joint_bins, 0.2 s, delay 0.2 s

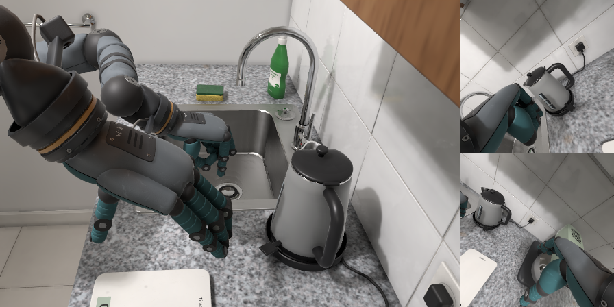R joints 121 57 -77 92 -93 98 -145, 461 -261 373, 0 0 -100, 100 0 0, 96, tips 15 -12 123, 21 106 124, 4 106 125, -13 107 122, -28 104 102. L joints 97 20 -87 98 44 -91 84, 548 23 221, 28 6 -96, -95 -13 -28, 0, tips 21 -44 80, 17 -47 124, 6 -44 74, -10 -40 66, -22 -39 60. Torso joints 782. Camera 493 -542 674, 10 80 -59, 99 -9 5

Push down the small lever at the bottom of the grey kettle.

128 128 128 128 128 128 128 255 128 128 128 128 128 128 128 128 128 128 128 128 128 128 128 112 107 113 94 101 142 143 0 128 128 128 128 127 128 128 128 128 128 128 128 128 128 128 128
